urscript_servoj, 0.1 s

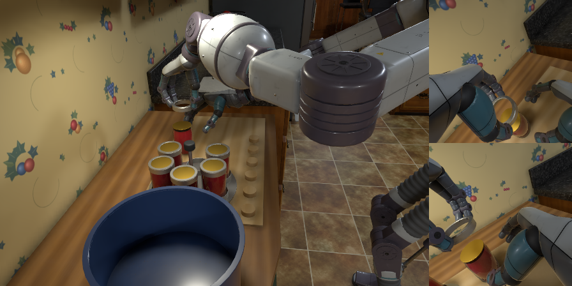R joints 80 16 -83 98 3 -63 138, 757 241 85, 35 73 -59, 90 -43 0, 78, tips 22 9 154, 30 107 155, 6 107 155. L joints 93 59 -72 104 60 -65 39, 777 297 183, -1 0 -100, -99 13 0, 60, tips 22 -16 153, 34 -97 155, 9 -96 154. Torso joints 495. Base. Camera 312 1083 551, 36 -79 -50, -92 -40 -4
servoj([1.3884, 0.2859, -1.4441, 1.7104, 0.0482, -1.0921, 2.4117]) # right
rq_move(89) # right
set_thumb([0.022, 0.009, 0.154]) # right
set_index([0.030, 0.107, 0.155]) # right
set_middle([0.006, 0.107, 0.155]) # right
servoj([1.6308, 1.0341, -1.2491, 1.8110, 1.0473, -1.1427, 0.6835]) # left
rq_move(127) # left
set_thumb([0.022, -0.016, 0.153]) # left
set_index([0.034, -0.097, 0.155]) # left
set_middle([0.009, -0.096, 0.154]) # left
set_torso([0.495])
set_base([0.000, 0.000, 0.0000])

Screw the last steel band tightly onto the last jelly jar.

servoj([1.3830, 0.2682, -1.4515, 1.7053, 0.0364, -1.1038, 2.4216]) # right
rq_move(88) # right
set_thumb([0.022, 0.008, 0.154]) # right
set_middle([0.006, 0.108, 0.155]) # right
servoj([1.6297, 1.0410, -1.2478, 1.7917, 1.0536, -1.1298, 0.6615]) # left
rq_move(158) # left
set_thumb([0.023, -0.036, 0.151]) # left
set_index([0.033, -0.087, 0.153]) # left
set_middle([0.009, -0.086, 0.152]) # left
